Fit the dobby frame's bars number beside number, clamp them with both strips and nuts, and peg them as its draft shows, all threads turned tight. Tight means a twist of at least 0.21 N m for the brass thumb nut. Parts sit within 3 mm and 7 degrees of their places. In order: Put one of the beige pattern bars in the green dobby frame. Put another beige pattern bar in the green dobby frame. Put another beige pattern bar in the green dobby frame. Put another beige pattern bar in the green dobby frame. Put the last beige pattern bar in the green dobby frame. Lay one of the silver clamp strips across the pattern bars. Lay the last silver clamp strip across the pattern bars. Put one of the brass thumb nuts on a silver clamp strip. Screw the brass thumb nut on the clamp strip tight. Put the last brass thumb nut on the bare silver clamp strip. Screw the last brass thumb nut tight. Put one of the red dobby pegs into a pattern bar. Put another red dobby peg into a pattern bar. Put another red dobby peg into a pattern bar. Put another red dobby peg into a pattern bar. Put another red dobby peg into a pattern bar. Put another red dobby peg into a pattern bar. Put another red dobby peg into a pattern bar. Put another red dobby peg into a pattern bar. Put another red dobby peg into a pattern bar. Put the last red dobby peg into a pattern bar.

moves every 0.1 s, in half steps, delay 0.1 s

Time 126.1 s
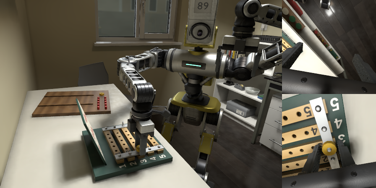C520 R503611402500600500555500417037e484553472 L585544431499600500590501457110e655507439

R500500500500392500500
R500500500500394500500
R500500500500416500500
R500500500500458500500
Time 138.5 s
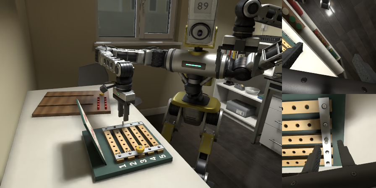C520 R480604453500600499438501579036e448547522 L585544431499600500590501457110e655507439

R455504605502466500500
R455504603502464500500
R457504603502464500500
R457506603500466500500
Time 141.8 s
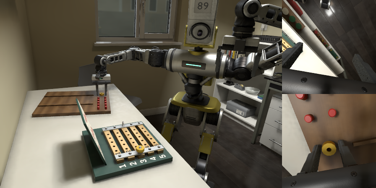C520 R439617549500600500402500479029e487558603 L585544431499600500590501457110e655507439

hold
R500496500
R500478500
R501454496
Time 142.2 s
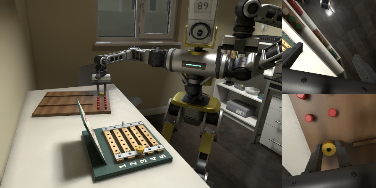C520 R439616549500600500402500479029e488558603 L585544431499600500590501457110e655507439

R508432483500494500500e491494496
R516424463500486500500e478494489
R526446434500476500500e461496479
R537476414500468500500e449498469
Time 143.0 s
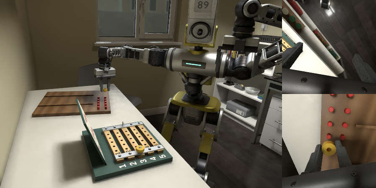C520 R451601521500600501416500445029e469554590 L585544431499600500590500457110e655507439

R541500403498462500500e432494424
R542500401498464500500
R542500401500464500500
R541500403500464500500
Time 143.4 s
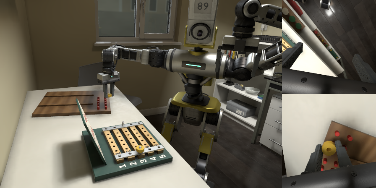C520 R460601500500600500434500425029e455552571 L585544431499600500590501457110e655507439

R541502403498464500500
R540502402498464500500
R542500401498462500500
R542500401500462500500e484486384
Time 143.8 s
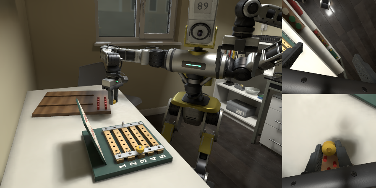C520 R469601479500600500457500410029e447550548 L585544431499600500590500457110e655507439

R541500403500464500500
R541500403498464500500
R541502405498464500500
R538500408500466500500
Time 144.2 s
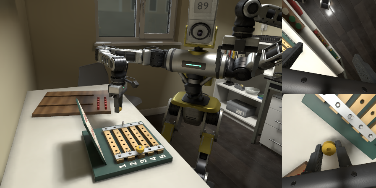C520 R478602458500600500483500402029e448549524 L585544431499600500590500457110e655507439

R532500425500472500500
R524500446498480500500
R510500473498490500500
R502498492
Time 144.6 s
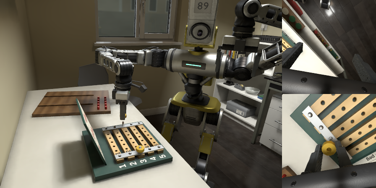C520 R483602446500600500498500400029e451548512 L585544431499600500590500457110e655507439

R500500500
hold
R500502500
R500512500
R500522500
R500524500
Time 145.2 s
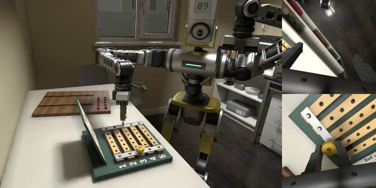C520 R483603446500600500498500400029e451549511 L585544431499600500590501457110e655507439

R500522500
R500524500
R500524500
R500514500
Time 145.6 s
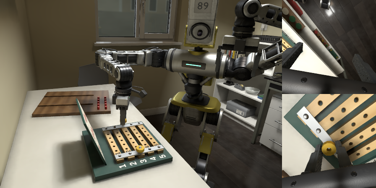C520 R483609446500600500498500400029e451552511 L585544431499600500590501457110e655507439

hold
hold
R500500500500542500500e498496500
R500500500500586500500
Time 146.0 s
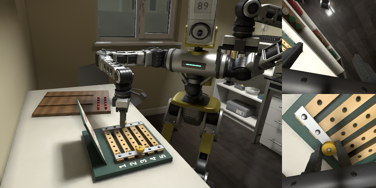C520 R483610446500600500495500400029e451552511 L585544431499600500590501457110e655507439

R500500500500606500500
R500500500500608500500
R500500500500608500500e500494500 Le500500502
R500500500500608500500
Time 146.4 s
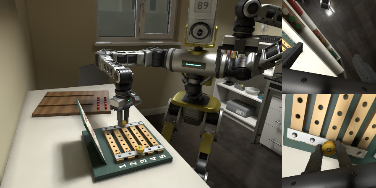C520 R483610446500600500427500431029e451551511 L585544431499600500590501457110e655507439

R500500500500606500500
R500500500500606500500
R500500500500608500500
R500500500500608500500
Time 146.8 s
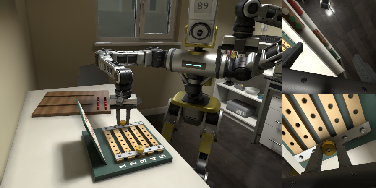C520 R483610446500600500400500502029e451552511 L585544431499600500590501457110e655507439

R500500500502608500500e498498498
R500500500502608500500
R500500500500608500500
R500500500500608500500
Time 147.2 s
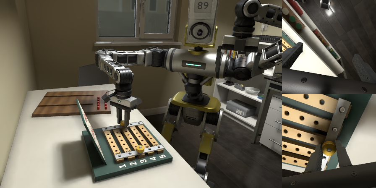C520 R483610446500600500431500572029e451552511 L585544431499600500590501457110e655507439

R500500500500608500500e500494500 Le500500502
R500500500500608500500
R500500500500608500500
R502500500500608500500
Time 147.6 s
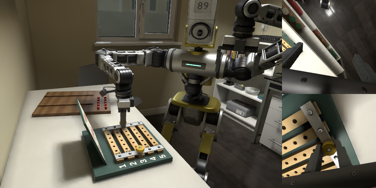C520 R483610446500600500493500600029e451551511 L585544431499600500590501457110e655507439

R502500500500606500500
R500500500500600500500
R500500500500564500500
hold
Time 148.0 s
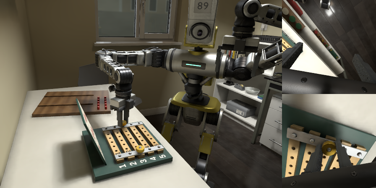C520 R483610446500600500568500573029e451552511 L585544431499600500590501457110e655507439

R500500500500504500500
hold
hold
R500502500500500500510
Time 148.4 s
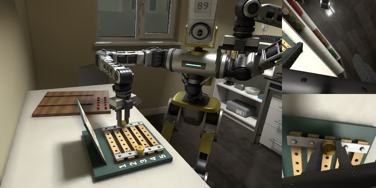C520 R483610446500600500572500570029e451552511 L585544431499600500590501457110e655507439

R500502500500500500508
hold
hold
R500498500500492500500
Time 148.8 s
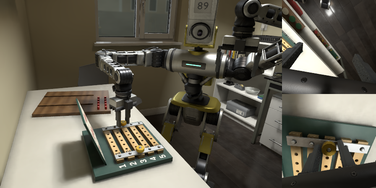C520 R483610446500600500572500570037e451552511 L585544431499600500590501457110e655507439

R500498500500456500500e498494498
R500498500500418500500
R500500500500398500500
R500500500500394500500
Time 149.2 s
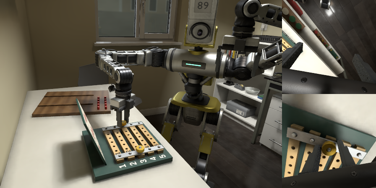C520 R483610446500600500539500592037e451552511 L585544431499600500590501457110e655506439

R500500500500392500500
R500500500500392500500e500494498 Le500500502
R500500500500392500500
R500500498500392500500
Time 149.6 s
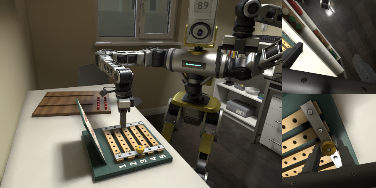C520 R483610446500600500462500593037e451551511 L585544431499600500590501457110e655507439

R500500500500392500500
R500500500500392500500
R500500500500394500500
R500500500500394500500
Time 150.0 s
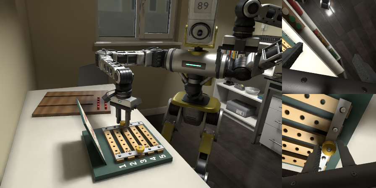C520 R483610446500600500408500539037e451552511 L585544431499600500590501457110e655507439

R500500500500392500500e498496500
R500500500500392500500
R500500500500392500500
R500500500500392500500
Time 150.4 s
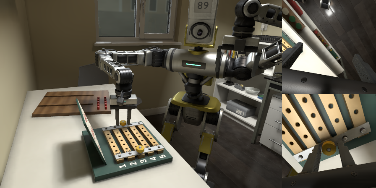C520 R483610446500600500407500462037e451551511 L585544431499600500590501457110e655506439

R500500500500392500500
R500500500500392500500
R500500500500392500500e498494500
R500500500500394500500
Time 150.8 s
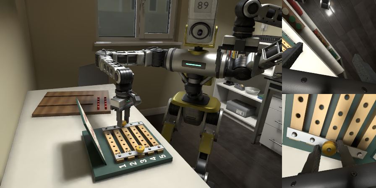C520 R483610446500600500453500412037e451552511 L585544431499600500590501457110e655506439

R500500500500394500500
R500500500500392500500
R500500500500392500500
R500500500500392500500
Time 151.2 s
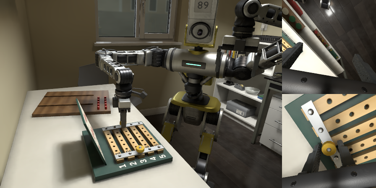C520 R483610446500600500538500407037e451552511 L585544431499600500590501457110e655506439

R500500500500392500500
R500500500500400500500e500494498 Le500500502
R500500500502436500500
hold
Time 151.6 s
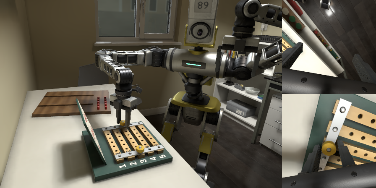C520 R483610446500600500590500456037e451551511 L585544431499600500590501457110e655506439

R500500500500496500500
hold
hold
R500500500500502500463
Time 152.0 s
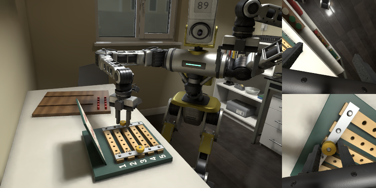C520 R483610446500600500592500461037e451551511 L585544431499600500590501457110e655506439

hold
R500500500500500500500
hold
R500500500500506500500
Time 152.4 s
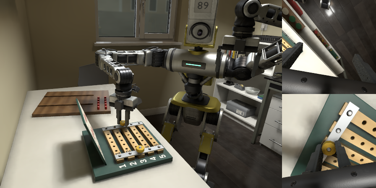C520 R483610446500600500592500460027e451551511 L585544431499600500590501457110e655506439

R500500500500544500500
R500502500500584500500
R500502500500604500500
R500502500500606500500
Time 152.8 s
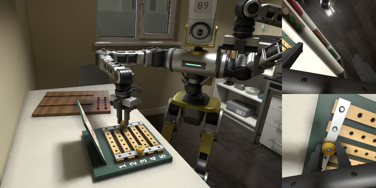C520 R483610446500600500576500434027e451551511 L585544431499600500590501457110e655506439

R500502500500606500500e498498500
R500502500500608500500
R500502500500608500500
R500502500500608500500
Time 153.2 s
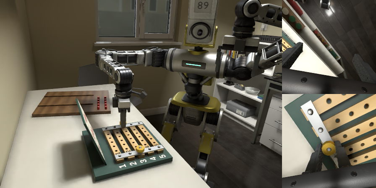C520 R483610446500600500498500400027e451552511 L585544431499600500590501457110e655506439

R500502500500608500500
R500502500500608500500e498496500
R500502500500608500500
R500502500500608500500
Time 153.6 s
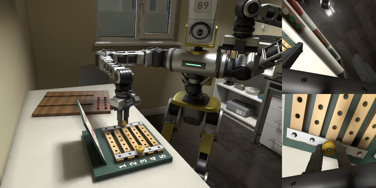C520 R483610446500600500435500424027e451552511 L585544431499600500590501457110e655506439

R500502500500608500500
R500502500500608500500
R500502500500608500500e500498498
R500502500500608500500
